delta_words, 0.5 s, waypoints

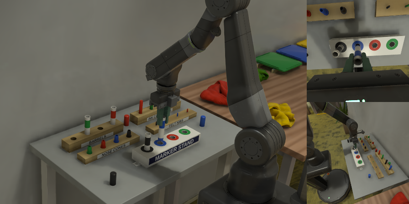R 100 825 1513, 0 100 0, 69 0 72, 20. Base. Camera 960, 4 44 90, 100 -8 0

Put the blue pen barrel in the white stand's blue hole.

R down 9 tipaway 0 close 4 B500500500
